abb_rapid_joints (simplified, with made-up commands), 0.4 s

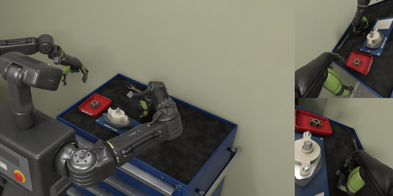R joints 99 25 -110 71 110 -41 -11, 611 -64 991, -1 0 -100, 63 77 -1, 11, tips 18 29 107, 18 65 108, 6 43 74, -10 40 66, -21 39 60. L joints 115 62 -104 109 94 -58 16, 494 228 1103, 0 -1 -100, -85 53 -1, 73, tips 15 -3 124, 24 -90 125, 7 -91 125, -10 -40 66, -22 -39 60. Torso joints 450. Base. Camera -595 -804 2111, 69 41 -59, 55 -84 6
T_ROB_R: MoveAbsJ [98.6,25.2,-109.5,71.1,110.0,-41.5,-11.3], v10, fine, tool0;
T_ROB_R: g_MoveTo 10.7;
T_ROB_R: Set_thumb [17.6,28.7,106.7];
T_ROB_R: Set_index [18.0,65.3,107.7];
T_ROB_R: Set_middle [6.1,43.4,74.3];
T_ROB_R: Set_ring [-9.7,40.2,66.1];
T_ROB_R: Set_little [-21.0,39.0,59.7];
T_ROB_L: MoveAbsJ [114.9,62.5,-103.9,108.8,94.2,-57.8,15.8], v10, fine, tool0;
T_ROB_L: g_MoveTo 72.7;
T_ROB_L: Set_thumb [15.0,-2.8,124.2];
T_ROB_L: Set_index [23.8,-90.3,125.5];
T_ROB_L: Set_middle [6.8,-90.7,125.0];
T_ROB_L: Set_ring [-9.9,-40.1,65.9];
T_ROB_L: Set_little [-21.6,-39.2,59.5];
Set_torso [450.3];
Set_base [0.0,0.0,0.0];

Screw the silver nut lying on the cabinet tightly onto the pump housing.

T_ROB_R: MoveAbsJ [98.9,24.7,-112.3,71.2,111.3,-39.2,-11.2], v30, fine, tool0;
T_ROB_R: g_MoveTo 10.6;
T_ROB_R: Set_thumb [17.6,28.5,106.7];
T_ROB_R: Set_index [17.9,65.0,108.4];
T_ROB_R: Set_middle [5.8,43.5,75.0];
T_ROB_R: Set_ring [-9.7,40.1,65.8];
T_ROB_R: Set_little [-21.6,39.0,60.1];
T_ROB_L: MoveAbsJ [116.5,62.3,-105.6,108.8,94.9,-57.3,15.8], v20, fine, tool0;
T_ROB_L: g_MoveTo 72.4;
T_ROB_L: Set_thumb [14.8,-2.5,124.3];
T_ROB_L: Set_index [23.8,-90.1,125.5];
T_ROB_L: Set_middle [6.8,-90.8,125.0];
T_ROB_L: Set_ring [-10.0,-40.1,66.1];
T_ROB_L: Set_little [-21.0,-39.1,59.1];
Set_torso [449.3];
Set_base [0.0,-0.1,0.0];
